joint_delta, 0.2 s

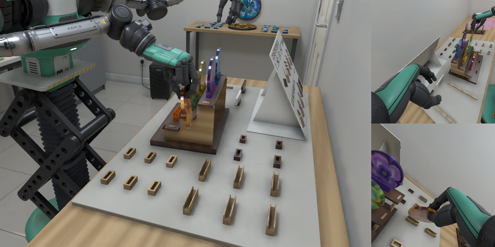R joints 77 62 -74 123 36 -67 65, 537 -175 231, 28 1 -96, 96 5 28, 3, tips 14 34 125, 24 50 126, 6 53 124, -10 43 56, -22 42 51. L joints 64 60 -21 65 97 -101 -26, 501 429 315, -22 -31 -92, -82 57 0, 40, tips 15 -19 125, 23 -74 125, 6 -74 125, -10 -40 66, -22 -39 59. Torso joints 288. Base. Camera 751 -827 501, -28 84 -46, 95 31 1

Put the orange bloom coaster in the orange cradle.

R509463508567510404540497t505524492i497492497m500493496r500499500l500500500 L500500500499500500499501t500500500r500500500l500500500 B500500500
